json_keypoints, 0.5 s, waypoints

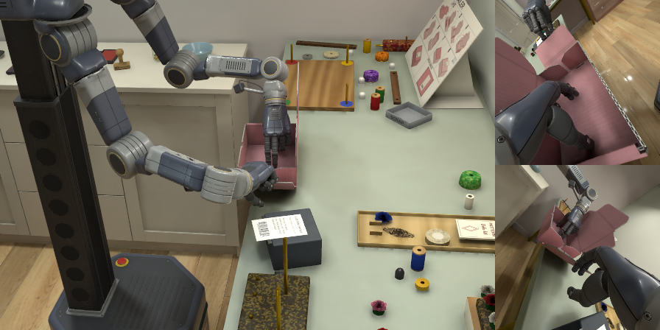R 517 -263 82, 30 33 -89, 14 91 38, 30, tips 15 24 124, 24 68 125, 6 70 125, -10 40 66, -21 39 60. L 505 28 16, 1 -2 -100, -12 99 -2, 90, tips 15 6 124, 24 -99 125, 6 -99 125, -10 -40 66, -21 -39 60. Base. Camera 702 -1519 978, -14 83 -54, 99 14 -4
{"right": {"points": [480.2, -302.7, 189.2, 513.0, -286.0, 72.3, 520.1, -240.6, 91.3], "thumb": [14.8, 24.3, 124.1], "index": [23.6, 68.2, 124.7], "middle": [5.9, 69.9, 125.0], "ring": [-9.6, 40.1, 65.7], "little": [-21.4, 39.0, 59.6]}, "left": {"points": [504.0, 29.7, 136.1, 498.1, 82.3, 15.2, 511.3, -26.6, 17.0], "thumb": [15.0, 5.6, 124.4], "index": [23.7, -99.3, 124.9], "middle": [6.4, -98.8, 124.9], "ring": [-9.8, -39.8, 66.0], "little": [-21.4, -38.8, 59.6]}, "base": [0.0, 0.0, 0.000]}

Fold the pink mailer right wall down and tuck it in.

{"right": {"points": [488.4, -274.3, 196.7, 519.4, -248.0, 80.8, 521.4, -200.8, 104.0], "thumb": [14.9, 23.9, 124.1], "index": [24.6, 73.6, 125.5], "middle": [5.8, 70.1, 125.0], "ring": [-9.6, 40.2, 65.9], "little": [-21.0, 39.1, 59.9]}, "left": {"points": [503.6, 28.6, 124.9, 495.4, 84.6, 5.0, 509.3, -27.4, 4.8], "thumb": [16.2, 5.5, 125.1], "index": [23.6, -99.3, 124.9], "middle": [4.7, -107.1, 125.8], "ring": [-9.8, -39.4, 65.4], "little": [-20.7, -38.9, 59.6]}, "base": [0.0, -0.2, 0.000]}
